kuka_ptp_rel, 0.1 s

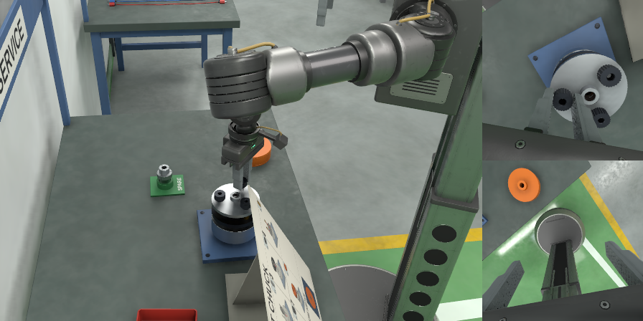R joints 115 14 -71 143 -84 35 -135, 300 -101 410, 0 0 -100, 0 -100 0, 110. L joints 94 48 -118 128 -68 -13 152, 389 312 146, 0 0 -100, 25 97 0, 25. Torso joints 891. Base. Camera 130 1256 957, 21 -76 -61, -96 -29 3

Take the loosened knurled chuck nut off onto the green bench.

R: PTP_REL {A1 -0.01, A2 0.00, A3 -0.03, A4 -0.05, A5 -0.02, A6 -0.02, A7 -0.06}
L: PTP_REL {A1 -0.01, A2 0.00, A3 0.00, A4 -0.04, A5 0.02, A6 0.02, A7 -0.05}
L: GRIP(17.5)
